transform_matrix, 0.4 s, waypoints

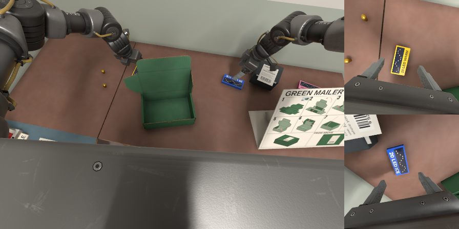R 651 -287 102, 11 27 -96, -92 38 0, 87. L 663 229 97, 29 -7 -96, -23 -97 0, 89. Base. Camera 110 4 744, 41 3 -91, 6 -100 0
right matrix: -0.365 -0.925 0.110 0.651 -0.883 0.381 0.274 -0.287 -0.295 0.003 -0.955 0.102; gripper: 0.087
left matrix: 0.929 -0.230 0.289 0.663 -0.220 -0.973 -0.067 0.229 0.297 -0.001 -0.955 0.097; gripper: 0.089
base: 0.000 0.000 0.000

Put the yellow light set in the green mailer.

right matrix: -0.365 -0.925 0.110 0.651 -0.883 0.381 0.274 -0.287 -0.295 0.003 -0.955 0.101
left matrix: 0.930 -0.231 0.285 0.660 -0.222 -0.973 -0.067 0.232 0.293 -0.001 -0.956 0.029; gripper: 0.083
